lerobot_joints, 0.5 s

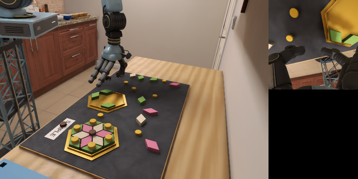R joints -2 42 -18 127 42 17 78, 544 -123 70, 0 -1 -100, -66 -75 1, 42, tips 0 -34 158, 30 124 157, 0 31 160, -30 122 159. Torso joints 672. Camera 610 -1038 478, 4 89 -46, 100 -2 5
{"j1.pos": -1.8, "j2.pos": 41.7, "j3.pos": -18.1, "j4.pos": 127.0, "j5.pos": 42.3, "j6.pos": 17.3, "j7.pos": 78.5, "grip.pos": 27, "thumb_x.pos": 0.0, "thumb_y.pos": -33.7, "thumb_z.pos": 157.6, "index_x.pos": 30.3, "index_y.pos": 124.5, "index_z.pos": 157.2, "middle_x.pos": 0.0, "middle_y.pos": 31.4, "middle_z.pos": 160.1, "ring_x.pos": -30.3, "ring_y.pos": 122.0, "ring_z.pos": 159.4, "t1.pos": 671.6}

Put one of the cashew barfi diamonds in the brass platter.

{"j1.pos": -11.2, "j2.pos": 44.5, "j3.pos": -13.8, "j4.pos": 117.4, "j5.pos": 27.5, "j6.pos": 20.9, "j7.pos": 64.6, "grip.pos": 28, "thumb_x.pos": 0.0, "thumb_y.pos": -33.9, "thumb_z.pos": 157.7, "index_x.pos": 30.3, "index_y.pos": 124.4, "index_z.pos": 157.6, "middle_x.pos": 0.0, "middle_y.pos": 31.5, "middle_z.pos": 160.0, "ring_x.pos": -30.3, "ring_y.pos": 125.6, "ring_z.pos": 155.9, "t1.pos": 671.5}
